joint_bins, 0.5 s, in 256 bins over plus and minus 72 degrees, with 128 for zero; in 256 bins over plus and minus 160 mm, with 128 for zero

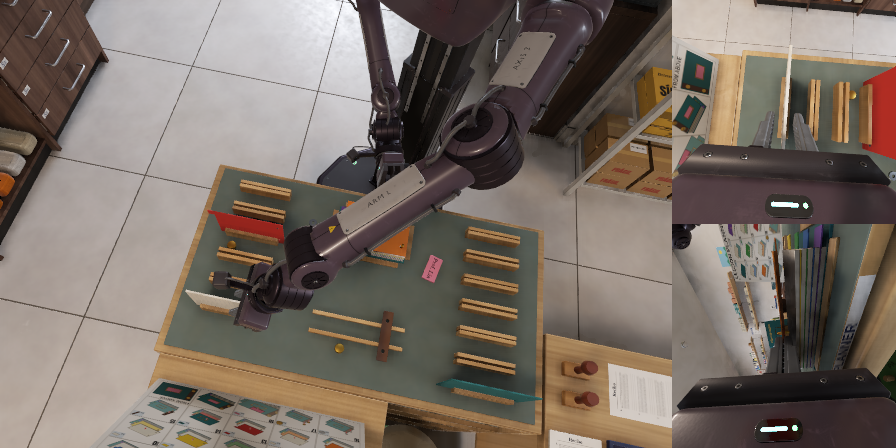R joints -21 2 -49 77 8 25 -100, 312 169 56, 74 66 -8, -7 -5 -100, 0. L joints 81 12 -123 41 -28 26 78, 696 79 109, 26 -43 -87, -87 -49 -2, 26. Torso joints 905. Base. Camera 770 323 988, -34 -22 -91, -65 76 6

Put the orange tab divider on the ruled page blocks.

128 128 128 129 128 127 128 19 127 126 128 125 128 131 128 0 128 128 128 128
